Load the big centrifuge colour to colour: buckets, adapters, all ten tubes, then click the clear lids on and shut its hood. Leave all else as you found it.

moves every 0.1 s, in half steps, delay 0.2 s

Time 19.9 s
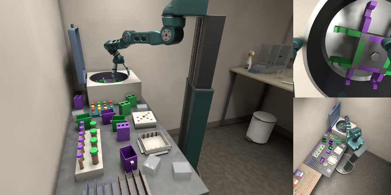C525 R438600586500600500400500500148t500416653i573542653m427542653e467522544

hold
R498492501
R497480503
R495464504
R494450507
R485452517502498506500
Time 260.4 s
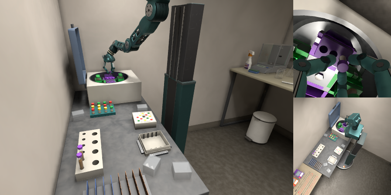C525 R415601602500600501595500532028t500478652i519511653m481511652e470535553

R501474497
R500454496
R500442489t500501500
R500440472500498500500
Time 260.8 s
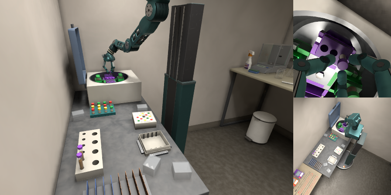C525 R415597601500600501595500531028t500477652i520511653m481511652e470536553

R499448449
R496458418500496500500
R496468392500494500500
R496476375498492501500
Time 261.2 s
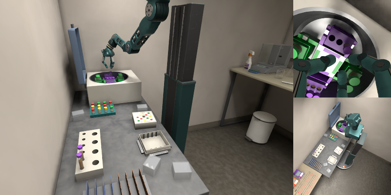C525 R415587596500600501595500532028t500478652i520511653m481511652e471540549

R497482368497492499500
R496486364497492499500
R495490362499492498500
R495492362500492500500
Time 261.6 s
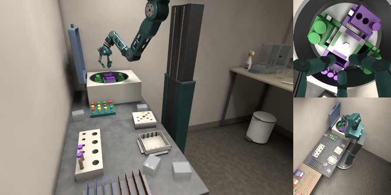C525 R415581572499600501593500537028t500478652i520511653m481511652e473551535

R495492362498492501500
R496492364498492501500
R496492364497492499500
R496492364497492499500
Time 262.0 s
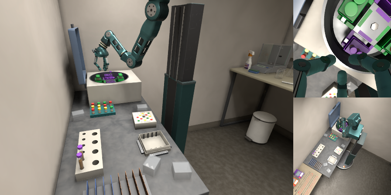C525 R414579543499600501591500542028t500478652i520511653m481511652e476559520

R496492364497492499500
R494492365498492501500
R494492365498492501500
R493492363498492501500
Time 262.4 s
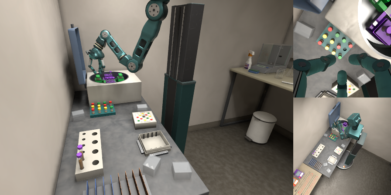C525 R414577512500600501588500548028t500478652i520511653m481511652e478563505

R492492366498492501500
R491492373497492499500
R493492384497494499500
R494494403500494500500
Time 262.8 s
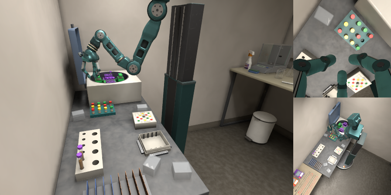C525 R413576487499600500585501552028t500478652i520511653m481511652e477563497

R495496422
R495496444498496501500
R498496462
R500498483
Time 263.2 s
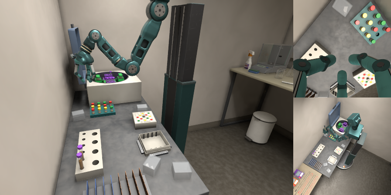C525 R412574466500600501583500556028t500478652i520511653m481511652e474561488

hold
hold
hold
hold
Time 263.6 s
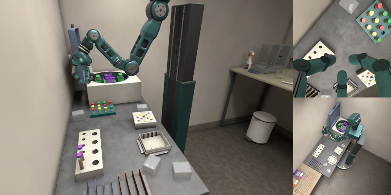C525 R411574461500600500583500556028t500478652i520511653m481511652e473560486

R500504500
R500516500e500516500
R500534500e500534500
R500548500e502546499
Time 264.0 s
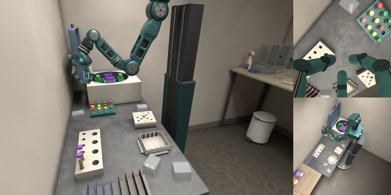C525 R411574461500600499583501556028t500478652i520511653m481511652e473560486

R500556500e507548502
R500552500e505546502
R500544500e500544500
R500540500e497542499
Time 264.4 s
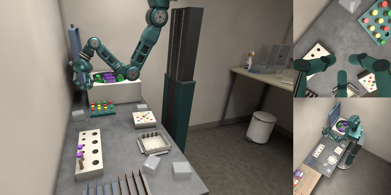C525 R411586461500600499583501556028t500478652i520511653m481511652e474571487

R500538500e497542499
R500528500e492536497
hold
hold
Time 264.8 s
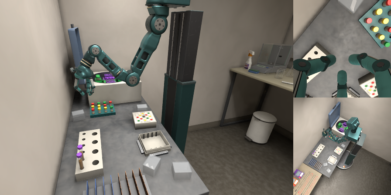C525 R411593461500600499583501556028t500478652i520511653m481511652e474577487

hold
hold
hold
R500490500
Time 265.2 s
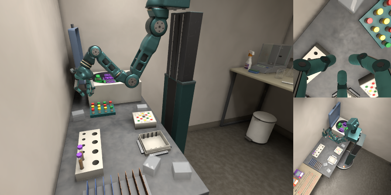C525 R411594461500600499583501556028t500478652i520511653m481511652e473580486

R500476500
R500458496500498500500
R502452488503494501500
R505458470503490501500
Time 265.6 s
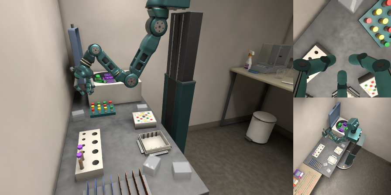C525 R411590461499600499582501557028t500478652i520511653m481511652e472579486

R508470450503486501500
R514488426500482500500
R518502409500478500500
R522516392500476500500
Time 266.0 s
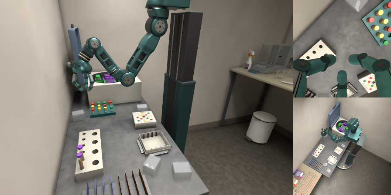C525 R413583454499600501578501563028t500478652i520511653m481511652e467576481

R524524381500474500500
R526528376500474500500
R527530373498476501500
R525534374497476499500
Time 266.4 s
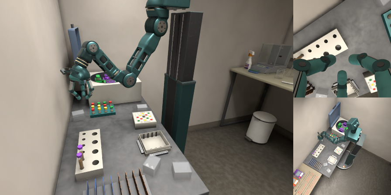C525 R417586431499600501565500576028t500478652i520511653m481511652e469574472

R526538376497476499500
R524540376497476499500
R522544382498476501500
R518550394498478501500
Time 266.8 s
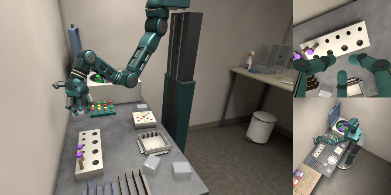C525 R423593405500600501551499586028t500478652i520511653m481511652e472571461

R515556412497482499500
R509558441497488499500
R502558467
R499548486498498501500
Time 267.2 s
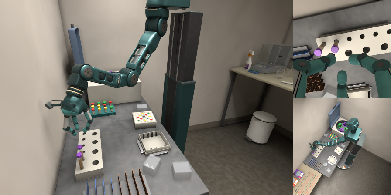C525 R428604384500600501538499592028t500478652i520511653m481511652e473565451

R499534496
R500518500
R501506502498500501500
R498500501
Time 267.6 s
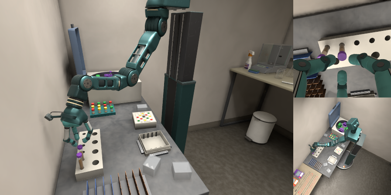C525 R428613381500600501536499593028t500478652i520511653m481511652e473564449

hold
hold
R499506498
R499514498
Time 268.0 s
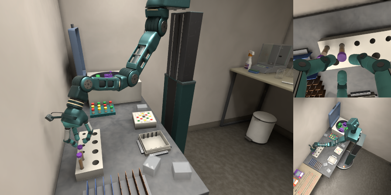C525 R428613381500600500536500593028t500478652i520511653m481511652e473564450

R499524498
R498530501
R498528501
R500522500t500503500i497498500m502499500
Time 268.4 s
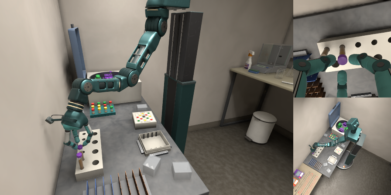C525 R427618381500600500536500593028t500478652i520511653m481511652e473564450

R500512500t500505500i495497500m504497500
Rt500505500
Rt500505500i495497500m505497500
Rt500505500i495497500m505497500
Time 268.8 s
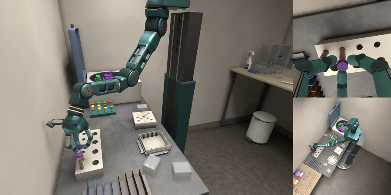C525 R427621381500600500536500593019t500483652i516509653m484509653e473564450

Rt500502499i497498498m503498498
Rt500505497i493496495m507496496
Rt500508495i489494493m511494493
R500498500i489493494
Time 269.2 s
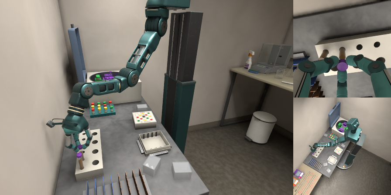C525 R427620381500600500536500593017t500484653i515508653m485509653e473564450

R500486500
R500472500
R500450500
R501434502
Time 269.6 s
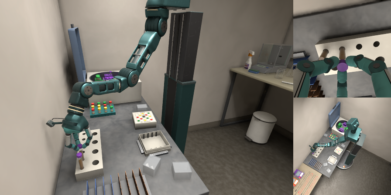C525 R427619381500600500536500593015t500485652i514508652m486508652e474564450

R499424509500502500500
R498424522500504500500
R495432547500508500500
R494442571500512500500
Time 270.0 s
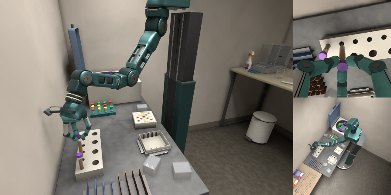C525 R427605382499600500537500593015t500485652i514508652m486508652e473564450

R490450601502516499500
R487456619501520497500
R485464631501522497500
R485468635502522499500
